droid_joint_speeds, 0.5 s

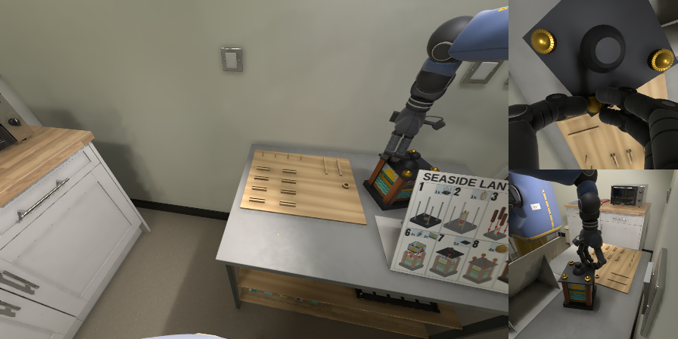R joints 123 35 -126 98 -71 24 -18, 811 -256 170, 0 1 -100, -97 23 0, 12, tips 0 -19 157, 15 12 160, -15 19 161. Torso joints 589. Base. Camera 136 20 611, 70 24 -68, 32 -95 -1

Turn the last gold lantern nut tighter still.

[-0.08, 0.03, 0.13, -0.03, -0.12, -0.05, 1.45, 1.00, 0.000, 0.002, 0.000, 0.000, 0.003, 0.004, 0.000, -0.005, -0.003, -0.001, 0.000, 0.000, 0.000]
